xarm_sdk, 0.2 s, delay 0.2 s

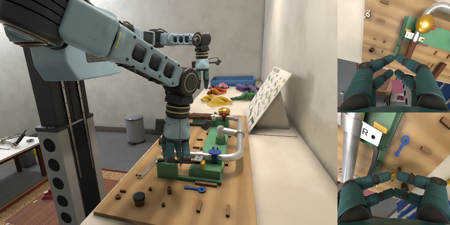R 410 -201 85, -12 -6 -99, 45 -89 0, 6, tips 19 -11 108, 19 12 108, -19 5 107, -19 -6 107. L 404 367 205, 0 0 -100, 25 -97 0, 2, tips 19 11 130, 19 -7 128, -19 -8 129, -19 10 129. Base. Camera 564 -675 364, -30 92 -26, 95 30 -6
right.set_servo_cartesian([410.2, -201.1, 84.6, -179.9, 7.7, 27.0])
right.set_gripper_position(49)
right.move_thumb(18.6, -11.1, 108.1)
right.move_index(18.6, 11.6, 108.4)
right.move_middle(-18.6, 4.9, 107.5)
right.move_ring(-18.6, -5.9, 107.2)
left.set_servo_cartesian([403.9, 366.7, 204.8, -179.7, 0.2, 14.5])
left.set_gripper_position(14)
left.move_thumb(18.6, 11.0, 130.2)
left.move_index(18.6, -7.1, 128.4)
left.move_middle(-18.6, -8.3, 128.6)
left.move_ring(-18.6, 9.7, 128.9)
base.move(0.0, 0.0, 0.0)

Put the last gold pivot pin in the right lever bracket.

right.set_servo_cartesian([442.7, -137.6, 88.4, -180.0, 7.9, -0.4])
right.set_gripper_position(0)
right.move_thumb(18.6, -5.7, 104.4)
right.move_index(18.6, 3.0, 102.4)
right.move_middle(-18.6, -2.7, 101.9)
right.move_ring(-18.6, 0.7, 102.0)
left.set_servo_cartesian([404.2, 366.7, 204.8, -179.9, 0.2, 14.5])
left.set_gripper_position(0)
left.move_thumb(18.6, -14.8, 113.9)
left.move_index(18.6, 25.7, 102.3)
left.move_middle(-18.6, 24.5, 103.0)
left.move_ring(-18.6, -23.8, 103.1)
base.move(0.0, 0.2, 0.0)
